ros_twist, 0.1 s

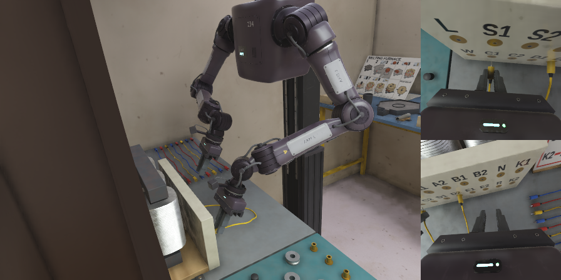R 391 12 965, 49 -7 -87, -14 -99 0, 23. L 442 253 883, 50 0 -87, 0 -100 0, 13. Base. Camera 700 924 1485, -34 -86 -38, -90 42 -12

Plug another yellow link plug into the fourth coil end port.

right_twist: {linear: {x: 0.000, y: 0.000, z: 0.000}, angular: {x: 0.00, y: 0.00, z: 0.00}}
right_gripper: {position: 0.023}
left_twist: {linear: {x: 0.029, y: 0.000, z: -0.007}, angular: {x: 0.00, y: 0.00, z: 0.00}}
left_gripper: {position: 0.000}
cmd_vel: {linear: {x: 0.000, y: 0.000}, angular: {z: 0.00}}
